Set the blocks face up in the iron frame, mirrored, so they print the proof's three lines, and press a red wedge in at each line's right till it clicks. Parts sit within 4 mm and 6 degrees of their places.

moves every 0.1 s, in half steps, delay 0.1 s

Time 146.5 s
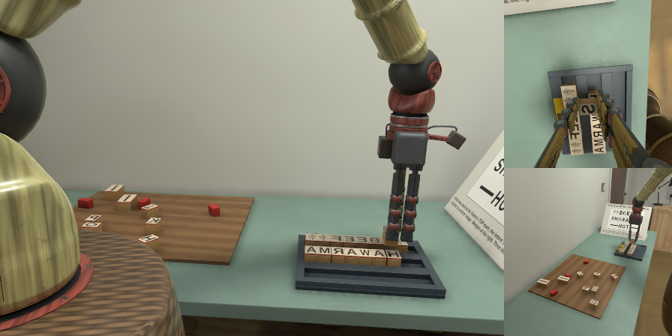C515 R570577440499600500484500401033e503440394

R523504480499496498500
R510500490
R502496496
hold
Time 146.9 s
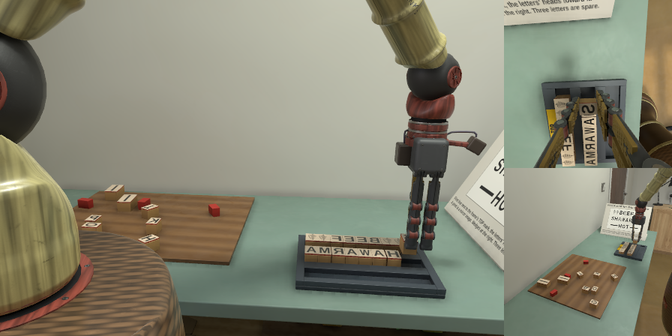C515 R575578436500600500487500401033e507442392

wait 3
R497496499
hold
R497496499
hold
hold
R498508497500498500500
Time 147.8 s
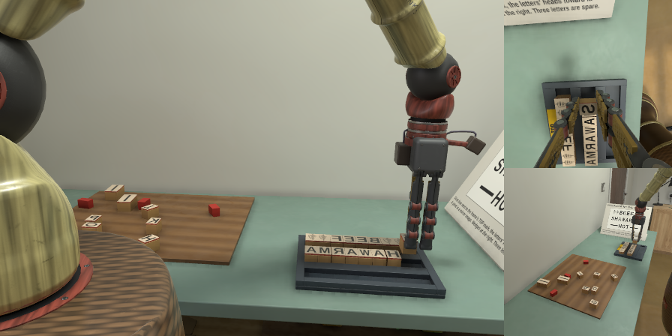C515 R575578436500600500487500401033e507442392

R496518498
R496524498
R499522498
R498520497
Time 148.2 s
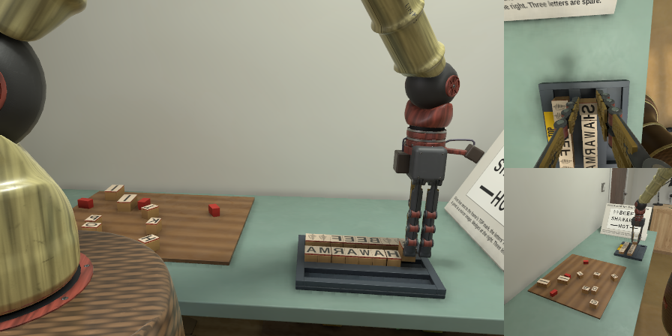C515 R574583436500600500488500401033e508444393

R496516498
R496510498
R496508498
hold
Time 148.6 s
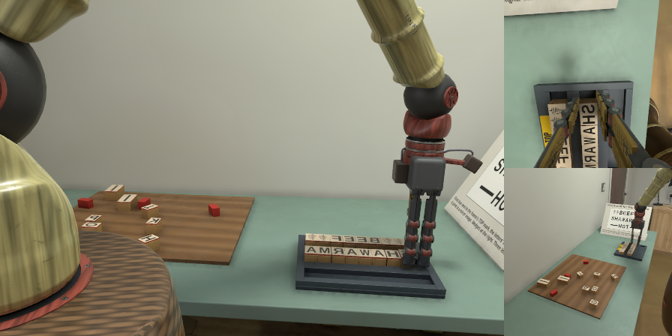C515 R574587436500600500488500401033e509447394

hold
hold
hold
R497498499500500500511
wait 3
